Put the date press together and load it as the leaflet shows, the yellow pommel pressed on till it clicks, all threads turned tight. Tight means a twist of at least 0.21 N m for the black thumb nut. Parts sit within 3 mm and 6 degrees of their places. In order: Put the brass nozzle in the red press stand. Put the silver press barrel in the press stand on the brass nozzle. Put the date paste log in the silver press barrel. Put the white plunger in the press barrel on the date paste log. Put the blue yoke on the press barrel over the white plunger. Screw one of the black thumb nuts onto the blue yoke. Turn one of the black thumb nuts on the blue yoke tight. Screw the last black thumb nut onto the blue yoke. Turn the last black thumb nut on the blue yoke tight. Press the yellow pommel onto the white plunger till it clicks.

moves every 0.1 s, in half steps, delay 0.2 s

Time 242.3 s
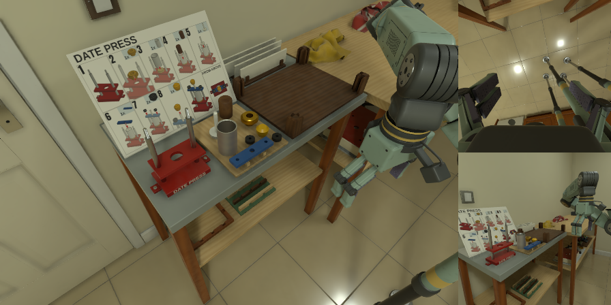C547 R563611325500600500592500538120e593569408

hold
R500494500
R500480500e500482500
R500464500e500464500
R500456500e500454500
R500458500e500456500
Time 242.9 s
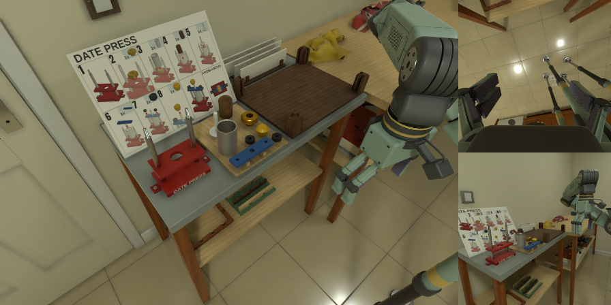C547 R563606325500600500592500538120e593566408

R500466500e500462500
R500482500e500478500
hold
hold
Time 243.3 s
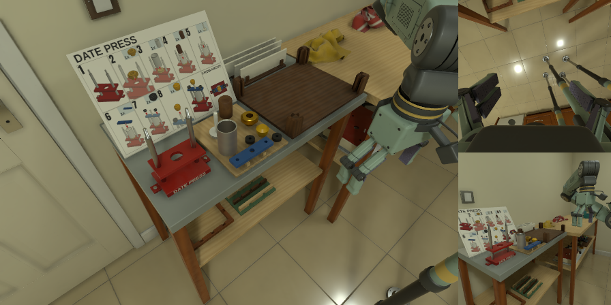C547 R563599325500600500592500538120e593558408

hold
hold
B500500502
B502503511
B505506524
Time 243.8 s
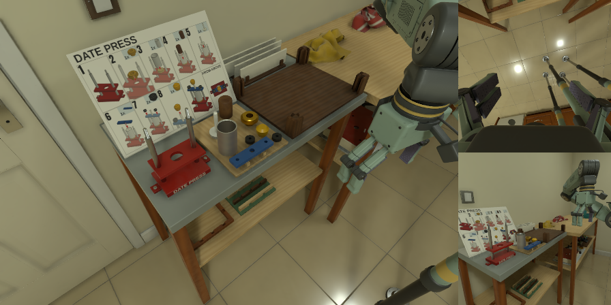C547 R563599325500600500592500538120e593558408

B508510539
B510513552
B512515562
B513516567
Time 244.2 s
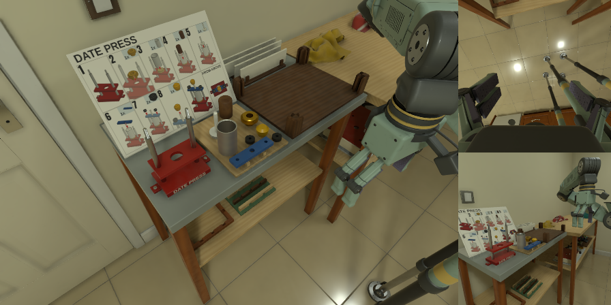C547 R556599315500600500588500548120e577558401

B514518572
B514518572
B513517569
B512516564
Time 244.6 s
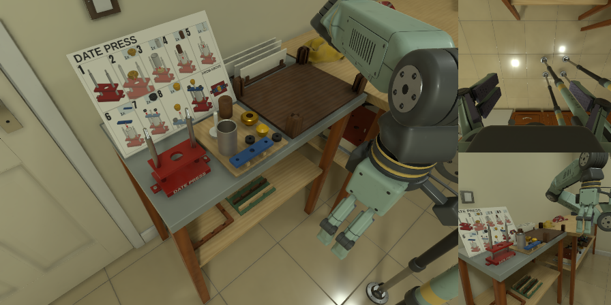C547 R544599295500600500576500565120e547558384

B510513554
B508510541
B505507529
B503503515
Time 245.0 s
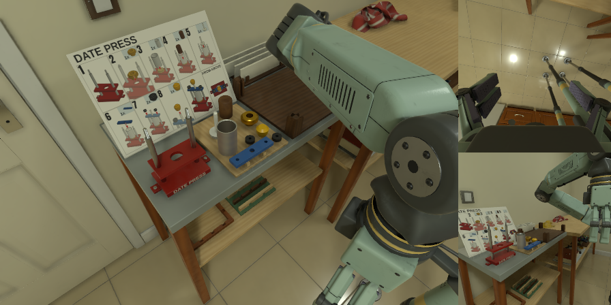C547 R537599278500600500565500576120e527558365

hold
hold
hold
hold
